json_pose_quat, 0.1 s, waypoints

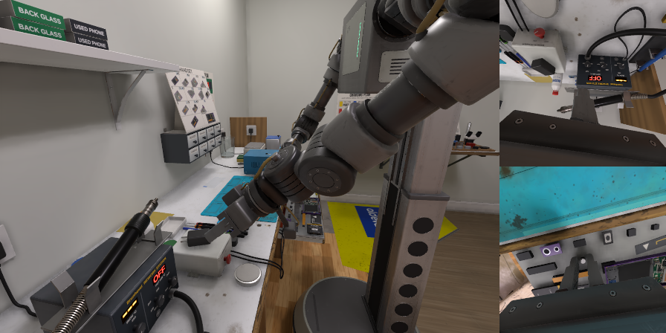R 281 -49 32, 0 0 -100, -8 -100 0, 16. L 474 462 259, 75 -6 -66, 19 97 13, 0. Base. Camera 329 843 528, 16 -94 -30, -99 -16 -3
{"right": {"position": [0.281, -0.049, 0.032], "rotation": [0.001, 0.999, -0.040, 0.000], "gripper": 0.016}, "left": {"position": [0.474, 0.462, 0.259], "rotation": [0.409, 0.113, 0.905, 0.020], "gripper": 0.000}, "base": [0.000, 0.000, 0.000]}

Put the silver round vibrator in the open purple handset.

{"right": {"rotation": [0.001, 0.999, -0.042, 0.001], "gripper": 0.007}, "left": {"position": [0.474, 0.461, 0.258], "rotation": [0.409, 0.109, 0.906, 0.019]}}
